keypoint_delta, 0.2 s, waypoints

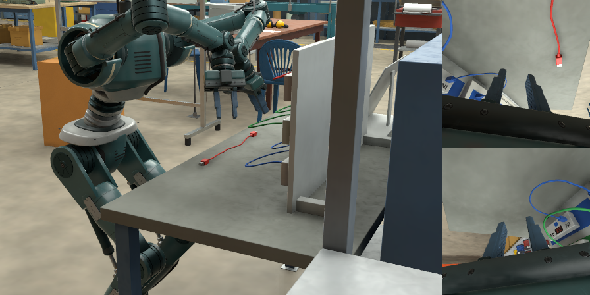R 16 379 1559, 8 88 -47, 99 -1 14, 34. L 131 426 1832, 42 88 23, -48 1 87, 34. Base. Camera 555, 0 29 96, 100 0 0

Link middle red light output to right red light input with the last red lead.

R480583559450500530446500482 L505548567452501522486500551 B500500500
